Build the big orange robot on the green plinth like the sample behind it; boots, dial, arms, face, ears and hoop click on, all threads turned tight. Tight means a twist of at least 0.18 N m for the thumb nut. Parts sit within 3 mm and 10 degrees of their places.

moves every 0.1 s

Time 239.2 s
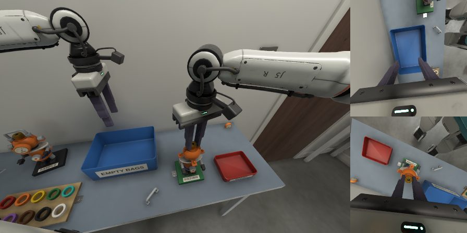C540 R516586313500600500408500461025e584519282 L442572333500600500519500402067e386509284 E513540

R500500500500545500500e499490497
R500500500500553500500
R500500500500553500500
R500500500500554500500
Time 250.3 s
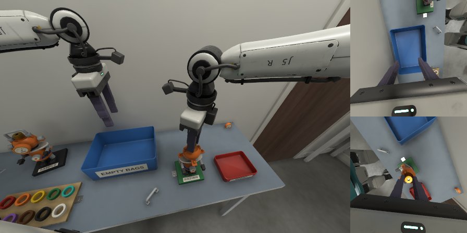C540 R516586313500600500539500592030e581505278 L442572333500600500519500402067e386509284 E513540

R500500500500447500500
R500500500500447500500
R500500500500446500500e502510504
R500500500500446499500
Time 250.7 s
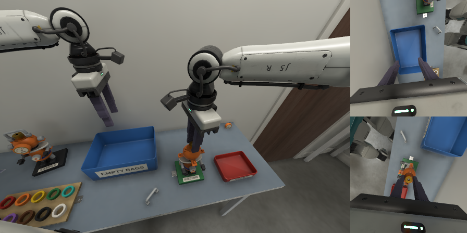C540 R516586313500600500460500592030e583511280 L442572333500600500519500402067e386509284 E513540

R500500500500447499500
R500500500499447500500
R500500501499446500500e502508502
R500501500500446500500
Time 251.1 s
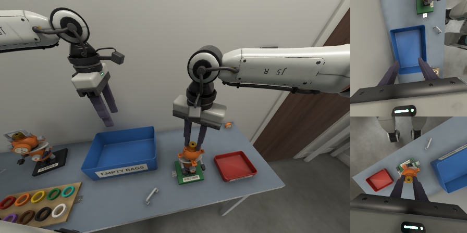C540 R516586313500600500406500535030e583515281 L442572333500600500519500402067e386509284 E513540

R500500500501447500500
R500500500500447500500
R500500500500450500500
R500500500500469500500
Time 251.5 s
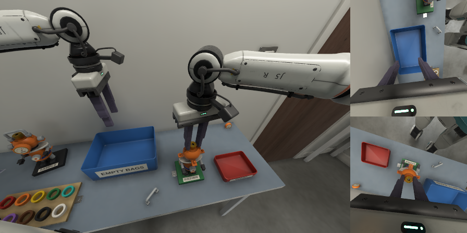C540 R516586313500600500407500462030e584519282 L442572333500600500519500402067e386509284 E513540

R500500500500489500500
R500500500500498499500
R500500500500500499470
R500500500
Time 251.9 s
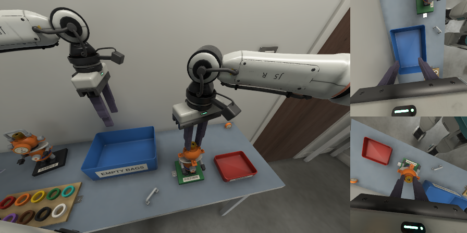C540 R516586313500600500409500458030e584520282 L442572333500600500519500402067e386509284 E513540

hold
hold
hold
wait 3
R500500500500522500500
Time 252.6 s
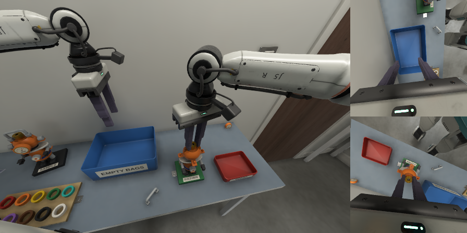C540 R516586313500600500409500459025e584520282 L442572333500600500519500402067e386509284 E513540

R500500500500543500500e499492498
R500500500500551500500
R500500500500552500500
R500500500500552500500e498489497
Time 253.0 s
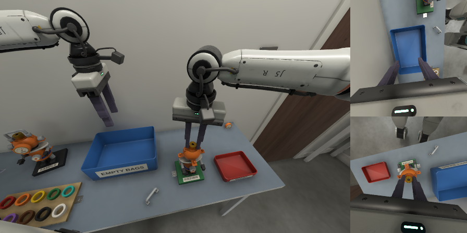C540 R516586313500600500404500528025e584516281 L442572333500600500519500402067e386509284 E513540

R500500500500552500500
R500500500500552500500
R500500500500552500500
R500500500500552500500e497488496
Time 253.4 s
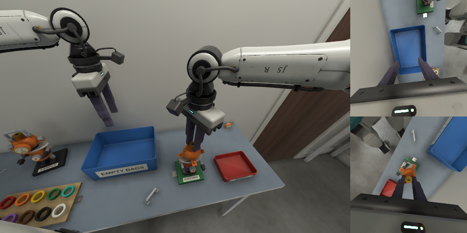C540 R516586313500600500451500587025e583512280 L442572333500600500519500402067e386509284 E513540

R500500500500552500500
R500500500500552500500
R500500500500552500500
R500500500500552500500e495487495
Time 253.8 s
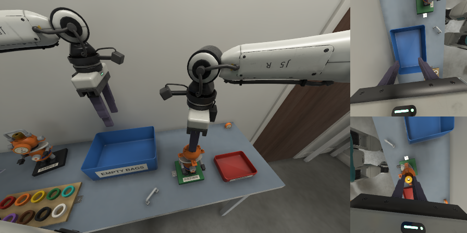C540 R516586313500600500527500596025e581507278 L442572333500600500519500402067e386509284 E513540

R500500500500552500500
R500500500500552500500
R500500500500552500500
R500500500500552500500e492485494
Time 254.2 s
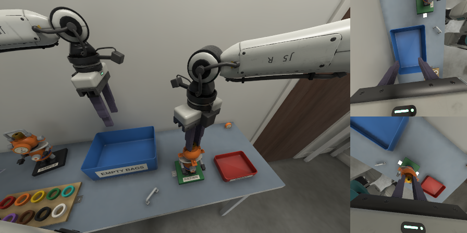C540 R516586313500600500587500549025e579502276 L442572333500600500519500402067e386509284 E513540

R500500500500552500500
R500500500500551500500
R500500500500551500500
R500500500500552500500
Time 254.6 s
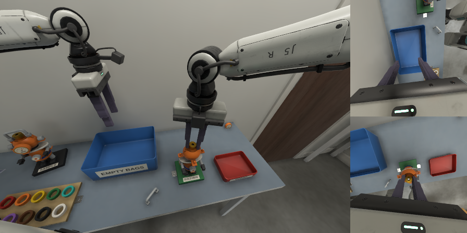C540 R516586313499600500597501474025e576496273 L442572333500600500519500402067e386509284 E513540

R500501500500552500500e486484492
R500500500500552500500
R500500500500549499500
R501500501500531500500
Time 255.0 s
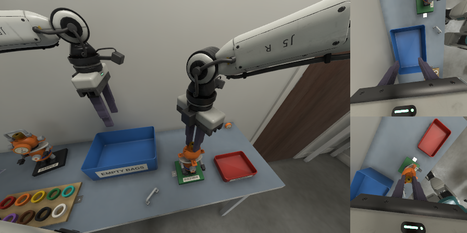C540 R516587313500600500552500415024e570489270 L442572333500600500519500402067e386509284 E513540

hold
hold
R500500500500500500500
R500500500500503500500
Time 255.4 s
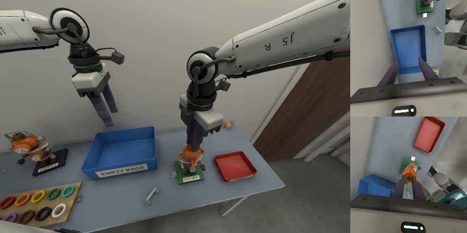C540 R516587313500600500544500410023e569489269 L442572333500600500519500402067e386509284 E513540

R500500500500515500500
R500500500500525500500
R501500500500519500500
R501500500500508500500
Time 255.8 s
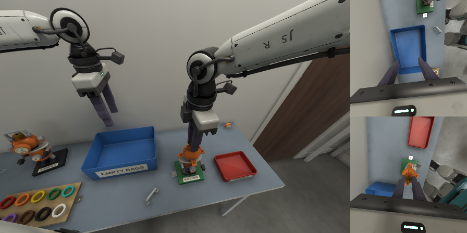C540 R516587313499600500521500402023e567487268 L442572333500600500519500402067e386509284 E513540

hold
hold
R500500500500501499510
R500500500500501499507
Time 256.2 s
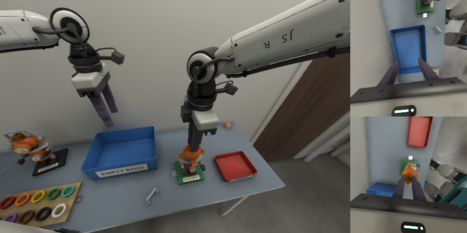C540 R516587313500600500519500402023e567487268 L442572333500600500519500402067e386509284 E513540

hold
hold
hold
hold
